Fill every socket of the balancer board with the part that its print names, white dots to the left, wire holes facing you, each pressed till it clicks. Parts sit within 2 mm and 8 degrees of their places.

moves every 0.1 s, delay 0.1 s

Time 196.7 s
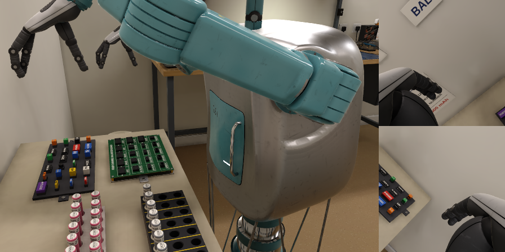C523 R438559525500600500405500468096t515488623i521606624m504606625e499563563 L431537410500600500595500532096t515512623i521394624m504394625e492510358

hold
R500498500 L500498500
R501493500e498496499 L501493500e498501502
R501487500e498491498 L501486500e498499503
R501481501e499484499 L501481501e499494505
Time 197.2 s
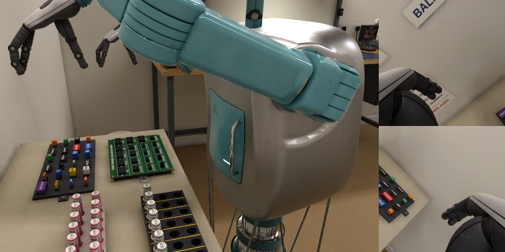C523 R438557525500600500405500468096t515488623i521606624m504606625e498562563 L431535410500600500595500532096t515512623i521394624m504394625e491510359

R501477501e499479500 L501477501e500490506
R500473500e498475500 L501473500e501487507
R500474499e499475501 L500474500500500501500e502485506
R500477500e501478501 L500478500e502485505
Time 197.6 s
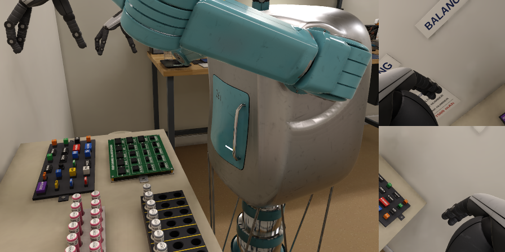C523 R438546525500600500405500468096t515488623i521606624m504606625e497553563 L431524410500600500595500532096t515512623i521394624m504394625e491506361

R500479500500500501500e502479500 L500480500e502485505
R500479500e502479500 L499479500e502484505
R500480500500500500500e502478501 L500480500e502484505
R499480500e501478501 L500480500e502484505
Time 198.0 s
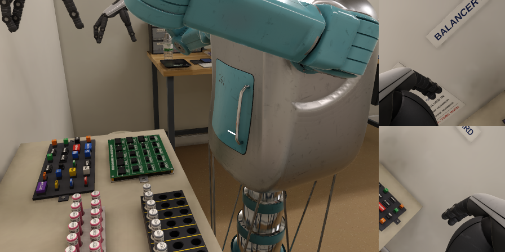C523 R438537525499600500405499468096t515488623i521606624m504606625e498544563 L431514410499600500595501532096t515512623i521394624m504394625e493499363

R499481500e501480500 L500481500e502485505
R500480500e501480500 L499480500e502484505
R500480500e501480500 L500481500e501485505
R500480500e501479500 L500480500500500500500e501485505
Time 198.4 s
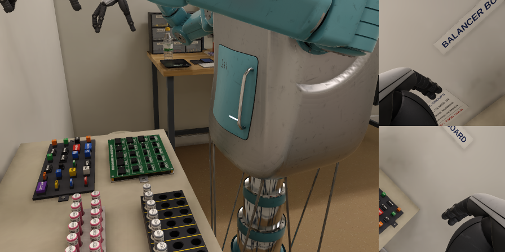C523 R438528525500600500405500468096t515488623i521606624m504606625e498534564 L431506410499600500595501532096t515512623i521394624m504394625e493492365

R500480499e501479500 L499481500e501485505
R499481499e500480499 L499481500e501486506
R499482500e500482499 L499483500e500488505
R500486500e501486498 L500486500e500491504
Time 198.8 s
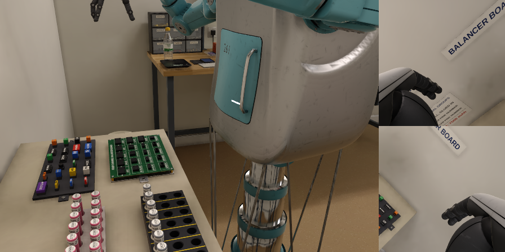C523 R438520525500600500405500468096t515488623i521606624m504606625e499525564 L431497410499600500595501532096t515512623i521394624m504394625e494486368

R500492500e501493498 L500492499e498498504
Re499498498 L499497499500500500500e498503504
L499501500
hold
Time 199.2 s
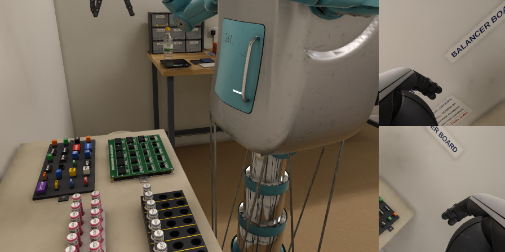C523 R438517525500600500405500468096t515488623i521606624m504606625e499522563 L431495410500600500595500532096t515512623i521394624m504394625e494485369

hold
hold
B501502497
B505511486
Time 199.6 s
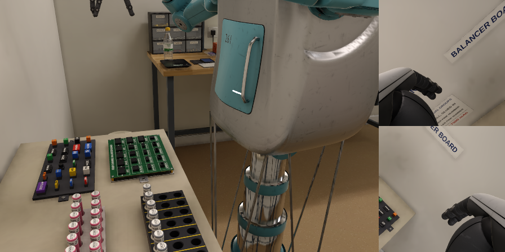C523 R438517525500600500405500468096t515488623i521606624m504606625e499522563 L431495410499600500595501532096t515512623i521394624m504394625e493485369

B509520474
B510522472
B506514483
hold
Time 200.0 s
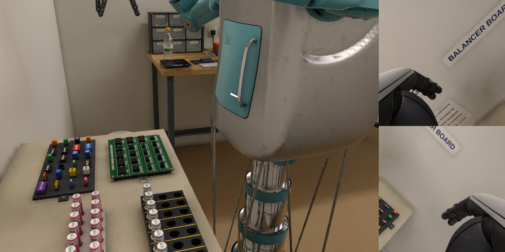C523 R443516523499600500403500474096t515488623i521606624m504606625e505522559 L428495409499600500597500526096t515512623i521394624m504394625e488485366

hold
hold
hold
hold
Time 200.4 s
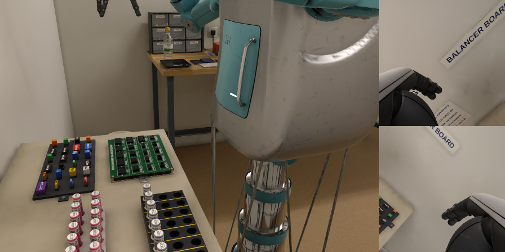C523 R443517525500600500403500475096t515488623i521606624m504606625e506522558 L428495411499600500597501525096t515512623i521394624m504394625e487485366

hold
hold
hold
Ri499500500m500490500
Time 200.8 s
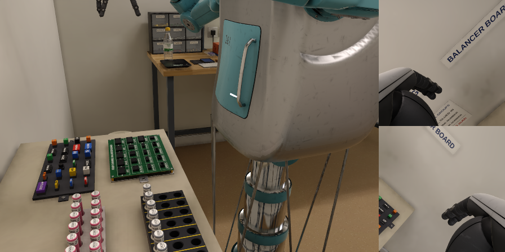C523 R443517525500600500403500474096t515488623i521606624m504606625e506522558 L428495411499600500597501526096t515512623i521394624m504394625e487485365

Ri497500500m500466493
Ri495500500m501445471
Ri495500500m502449457
Rm502471460
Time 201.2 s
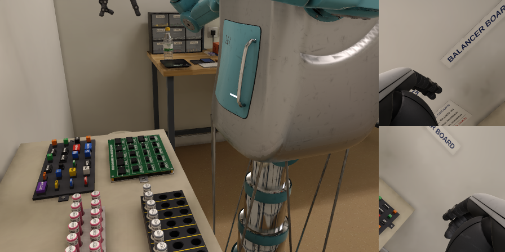C523 R443517524500600500403500474080t515488623i518605624m504561610e506522558 L428495410499600500597501526096t515512623i521394624m504394625e487485365

hold
Rm500497491
Rm500499494
hold
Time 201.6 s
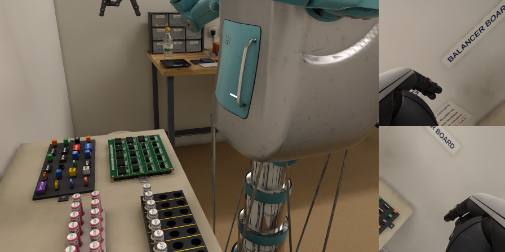C523 R443517524500600500403500474072t515488623i515605624m506543578e506522558 L428495410499600500597501526096t515512623i521394624m504394625e487485365

hold
R499500499
R498501495500499500500
R495501488499498499500
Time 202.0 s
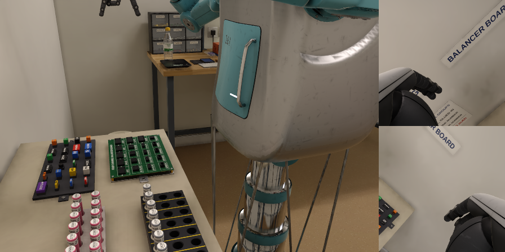C523 R443517524500600500403500474072t515488623i515605624m506543574e506521558 L428495410499600500597501526096t515512623i521394624m504394625e487485365

R492503481499498498500
R491505475499498497500
R492509471498498496500e497473505
R493514470496499494500e500470506
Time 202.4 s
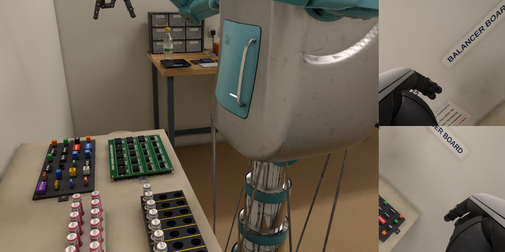C523 R440519515504600499404503471072t515488623i515605624m506543574e505515559 L428495410499600500597501526096t515512623i521394624m504394625e487485365

R495520471495501492500
R498525475494503490500
R502528480494506489500
R504529487494510489500
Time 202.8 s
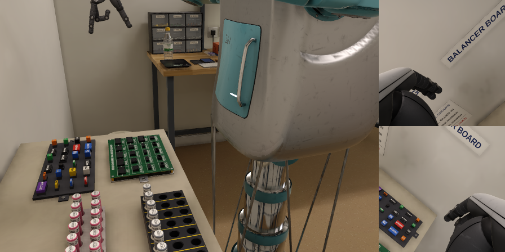C523 R439529502519598491405516475072t515488623i515605624m506543574e505496561 L428495410499600500597501526096t515512623i521394624m504394625e487485365

R506530495494513489500
R506528503494515489500
R506525509494516490500
R506521513495517492500e507548496
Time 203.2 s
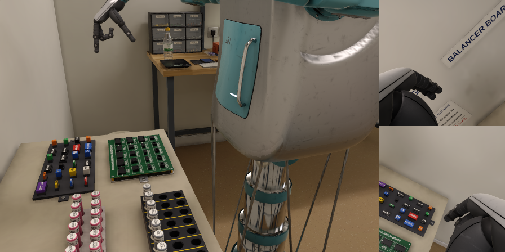C523 R442540502530593479405528491072t515488623i515605624m506543574e505501561 L428495410499600500597501526096t515512623i521394624m504394625e487485365

R506516514497516494500e509541495
R505511513498513496500e508528496
R504508510499509497500e509504502
R502504506
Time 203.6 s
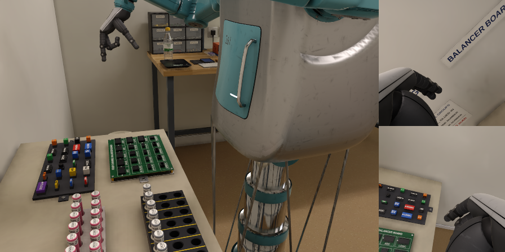C523 R444546507531589467407536510072t515488623i515605624m506543574e508519559 L428495410499600500597501526096t515512623i521394624m504394625e487485365

R501501502500501500500
hold
hold
Re499498500
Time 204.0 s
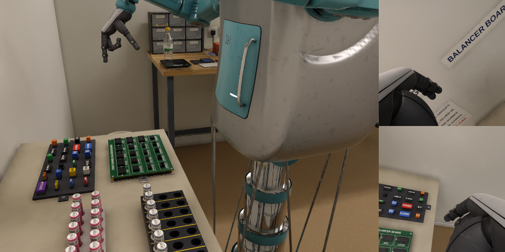C523 R445547508531589466408537512072t515488623i515605624m506543574e510518560 L428495410499600500597501526096t515512623i521394624m504394625e487485365

hold
hold
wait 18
R497502488501499502500t500503501i500492502
R494505475502497503500t500508502i500486502
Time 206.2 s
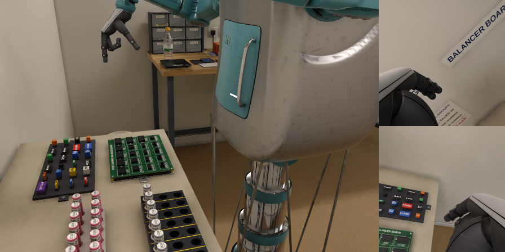C523 R444547508531589467408537512072t515488623i515605624m506543574e510518560 L428495410499600500597501526096t515512623i521394624m504394625e487485365

R494507475502497503500t500511501i500484501e488460504
R496509483501498503500t500512501i500488500e490488498
R496509484501498503500t500510500i500490500e489526491
R495509482501497503500t500510500i500488500
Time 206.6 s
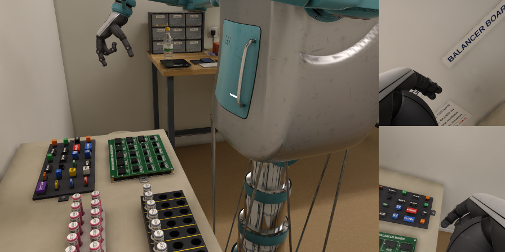C523 R442550499529591471406533509052t515499625i515589625m506543574e505508561 L428495410499600500597501526096t515512623i521394624m504394625e487485365

R495509481501497503500t500510500i500488500
R494515474502497504500t500510500i500489500
R492522464503495505500t500509500i500488500
R490525458503494506500t500509500i500488500
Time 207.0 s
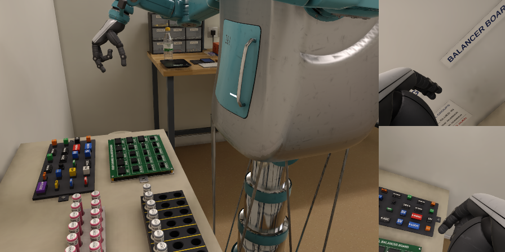C523 R440555490525593474404528506034t515510625i515575626m506543574e499521555 L428495410499600500597501526096t515512623i521394624m504394625e487485365

R489526457504494506500t500509500i500488500
R490527458504494506500t500510500i500494500
R491527459504494506500t500511500i500495500
R490528459503494506500t500512500
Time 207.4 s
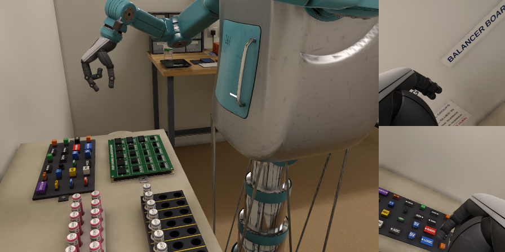C523 R435568470519597482402519497016t515522625i516562626m506543574e488539537 L428495410499600500597501526096t515512623i521394624m504394625e487485365

R490530458503494506500t500507498i501492498
R490531458504494506500t500501499i500499499
R490530458504494506500t500503500i500501500
R491530459504494506500
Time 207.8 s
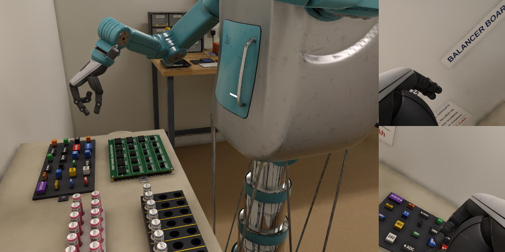C523 R431579454513599489401512490004t515531624i516557625m506543574e484546525 L428495410499600500597501526096t515512623i521394624m504394625e487485365

R491530461504494506500
R491531462504495505500
R491532462504495505500
R492533466503495504500
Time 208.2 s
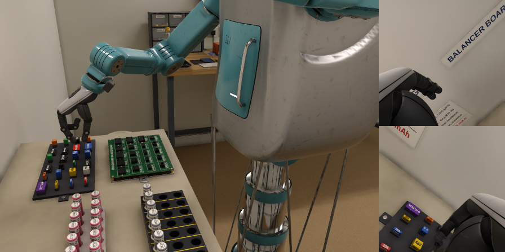C523 R426592437506600496402505482004t516533625i516560625m506543574e481552508 L428495410499600500597501526096t515512623i521394624m504394625e487485365

R493533471502496503500
R496523482501497503500
R498510494
R500503501500500500500
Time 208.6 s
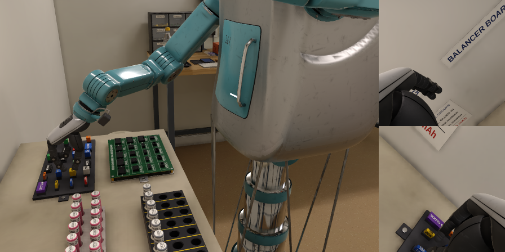C523 R423605424501600501403501475003t516533625i516560625m506543574e481555496 L428495410499600500597501526096t515512623i521394624m504394625e487485365

R500500501
R500500500
R501504500
R502511500
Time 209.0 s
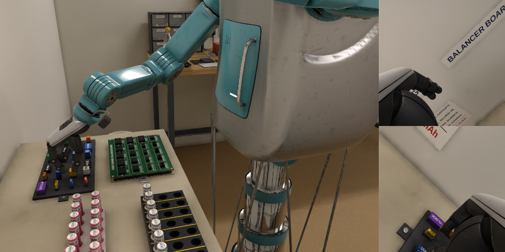C523 R423605424501600501403501475003t516533625i516560625m506543574e481555495 L428495410499600500597501526096t515512623i521394624m504394625e487485365

R502516500e501502499
R501518500
R500514500
R501510500 L500500500
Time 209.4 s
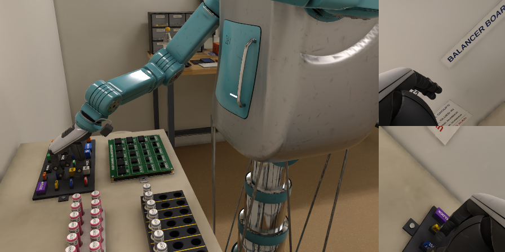C523 R424611424501600501403501475003t516533625i516560625m506543574e482556495 L428495410499600500597501526096t515512623i521394624m504394625e487485365

R500505501
hold
R500500500
hold
R500500500
hold
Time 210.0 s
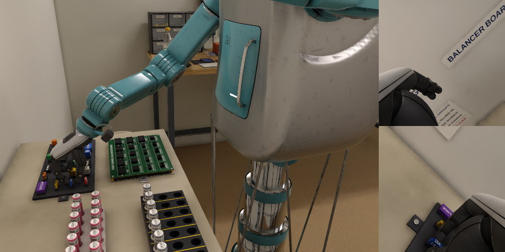C523 R424614424501600501403501475003t516533625i516560625m506543574e483556494 L428495410499600500597501526096t515512623i521394624m504394625e487485365

hold
Rt499505500i500496500
Rt499506500i500495500
Rt500506500
Rt500506500i501494500
Rt500502499i500498499
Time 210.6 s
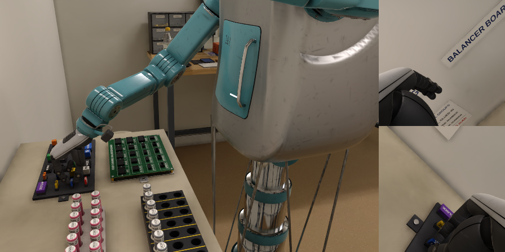C523 R424614424501600501403501475000t515538625i516556626m506543574e483556494 L428495410499600500597501526096t515512623i521394624m504394625e487485365

Rt500505498i501494498m500500499
R500500500t501509496i502490496m500500497
hold
Rt501509497m500500497
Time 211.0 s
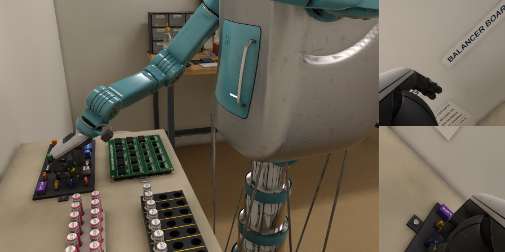C523 R424614424501600501403501475000t515539624i516555626m506543572e483556494 L428495410499600500597501526096t515512623i521394624m504394625e487485365

Ri501490496m500500497
R500497500m500500497
R500493500m500500497
R500488500
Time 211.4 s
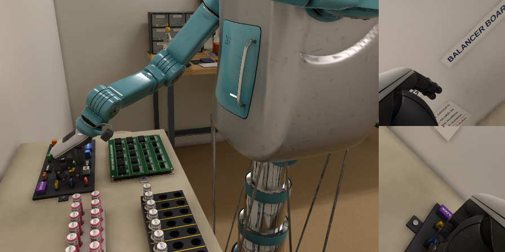C523 R424613424501600500403501475000t515539624i516555625m506543569e483556494 L428495410499600500597501526096t515512623i521394624m504394625e487485365

R501484501m500500497
R508483504
R518485507499501500500
R530489513499502501500m500500497
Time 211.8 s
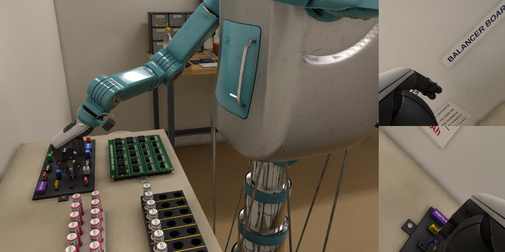C523 R428606426500600500403500476000t515539624i516555625m506544566e483556499 L428495410499600500597500526096t515512623i521394624m504394625e487485365

R540492517500502501500
R546496519500502501500e520507528
R548499520500502501500m500501499e521506528
R548503521500502501500e524506526
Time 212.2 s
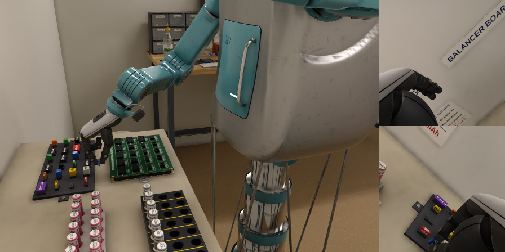C523 R444603433498600499402498478000t515539624i516555625m506544564e490559507 L428495410499600500597501526096t515512623i521394624m504394625e487485365

R548505521500502501500e527506525
R547507520500502501500e527505523
R544509518500502501500e526504520
R534513514e522502515
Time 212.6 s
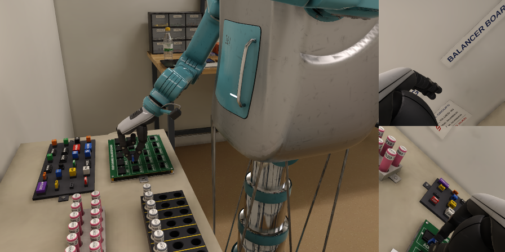C523 R466606442496600499402496482000t515539624i516555625m506545563e504562521 L428495410499600500597501526096t515512623i521394624m504394625e487485365

R523514509500501500500e516501509
R512510504
hold
hold
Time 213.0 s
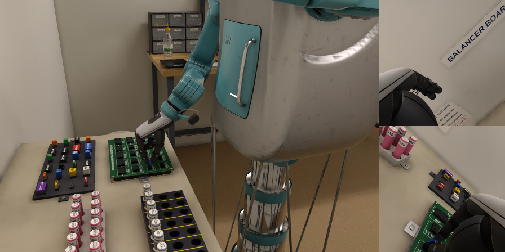C523 R473610445496600498402495482000t515539624i516555625m506545563e508562523 L428495410499600500597501526096t515512623i521394624m504394625e487485365

hold
hold
R499500501501499501500
R499501502
R499502502500499501500
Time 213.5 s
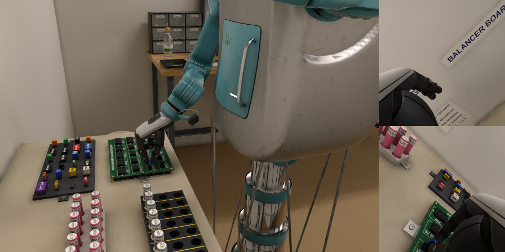C523 R472610445495600499402495482000t515539624i516555625m506545563e508562523 L428495410499600500597501526096t515512623i521394624m504394625e487485365

R500503501
R501503500
R501503500
hold
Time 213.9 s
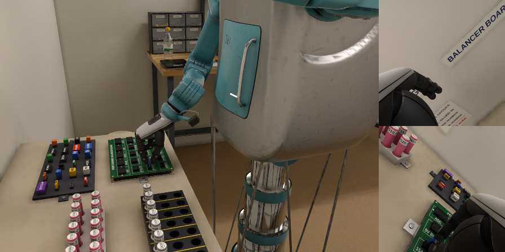C523 R472611446494600499402494481000t515539624i516555625m506545563e508561524 L428495410499600500597501526096t515512623i521394624m504394625e487485365

hold
R501502500500499501500t502512496i502488496
R501503500499497503500t503521492i504479491m500500501
R502505501499497504500t505529486i506471485
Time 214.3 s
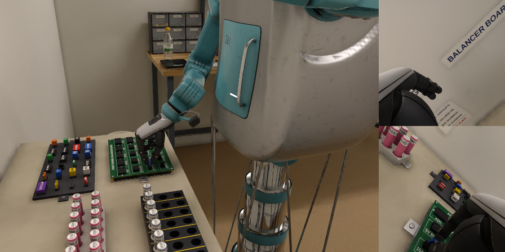C523 R472611445493600498402493480000t515540624i516554625m506545563e508561524 L428495410499600500597501526096t515512623i521394624m504394625e487485365

R503507501499499503500t505530486i506471484
R503508501500500502500m500500499
R503509501500500502500t504528486
hold
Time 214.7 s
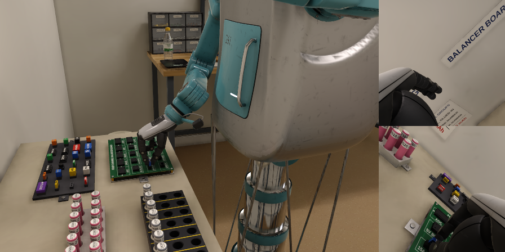C523 R473612446487599497403487478000t515541624i516554625m506545564e510561526 L428495410499600500597501526096t515512623i521394624m504394625e487485365

hold
hold
Rt505532483i507466479
R501507501500500500500t506535481i508463477
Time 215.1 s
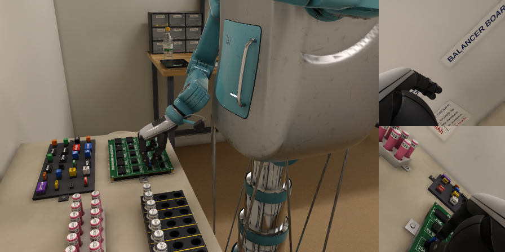C523 R473612446486599496403486479000t515542624i516555625m506545563e511561526 L428495410499600500597501526096t515512623i521394624m504394625e487485365

R502508501t506535480i508462476
R502510502501500500500
R503512502501500500500i508463476
R503512501500500500500t506536478
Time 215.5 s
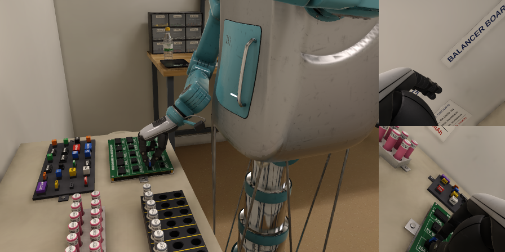C523 R473613446485599496404484479000t515542623i516555625m506545563e511561526 L428495410499600500597501526096t515512623i521394624m504394625e487485365

hold
R503509501501499499500
hold
R502509501
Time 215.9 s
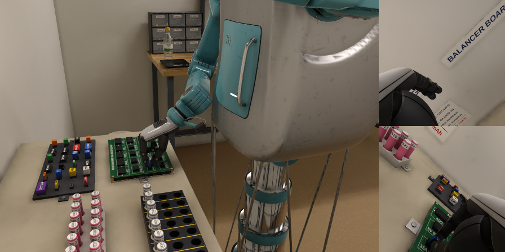C523 R473613446484599496404483479000t514543623i516556626m506545563e512562526 L428495410499600500597501526096t515512623i521394624m504394625e487485365

R502508501
R501504500
R500500499
R500500499
R500500499
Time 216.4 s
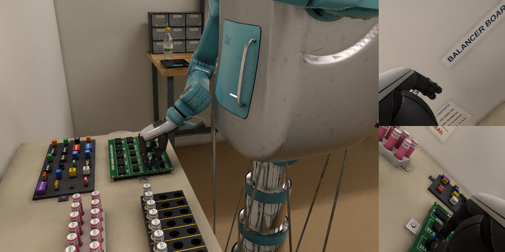C523 R473613446485599496404484478000t514543623i516555626m506545563e512562526 L428495410499600500597501526096t515512623i521394624m504394625e487485365

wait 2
Rt504528486i506470484
R500500499t502510496i502489496
Rt500499500i500501500
Rt500499500
Rt500499500i500502500
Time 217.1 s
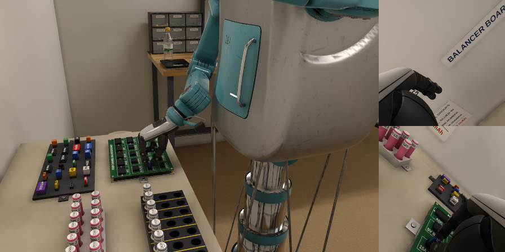C523 R473613446485599496404484478000t514541623i516557626m506545563e511562526 L428495410499600500597501526096t515512623i521394624m504394625e487485365

Rt501498500i500502500
Rt501497499i500503499
Rt501497499
Rt500497500m500500502
Rt500497501i499501500
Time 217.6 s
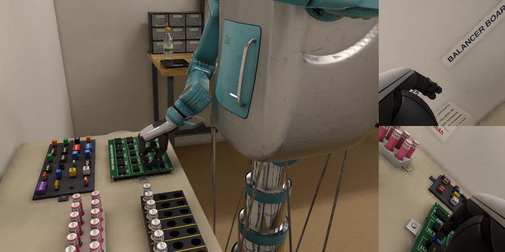C523 R473613445485599496404484478000t515538623i516560625m506545563e511562526 L428495410499600500597501526096t515512623i521394624m504394625e487485365

Rt500497501m500499507
R500499500m500499504
R500498500t501498501i500499500m500499507
R500495500m500500505
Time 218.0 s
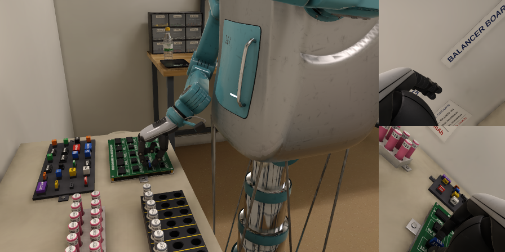C523 R473613445485599496404484478003t515535624i515561625m506544568e511562526 L428495410499600500597501526096t515512623i521394624m504394625e487485365

R500492501m500500505
R500491501
R499492500
R494490497
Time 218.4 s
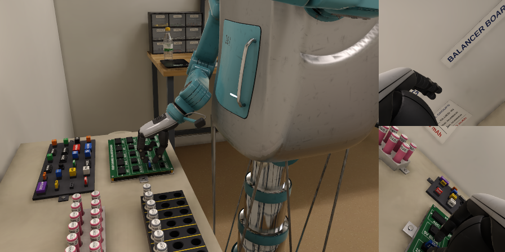C523 R473610446485599496404484478004t515533624i516560625m506543573e511561526 L428495410499600500597501526096t515512623i521394624m504394625e487485365

R487488494500500499500e486499493
R477488489501500497500
R468491485501499496500
R461495482501499496500
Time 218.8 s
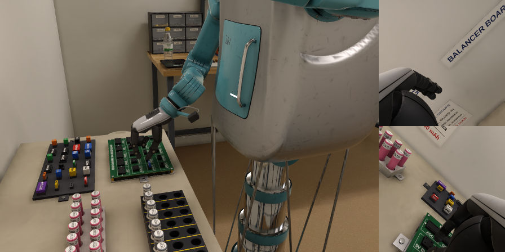C523 R467605443487599497403486478004t515533624i516560625m506543574e506561523 L428495410499600500597501526096t515512623i521394624m504394625e487485365

R457497480501499495500
R455500479501499495500e471495473
R456503479501499495500e472493472
R460506481501499496500e477493473
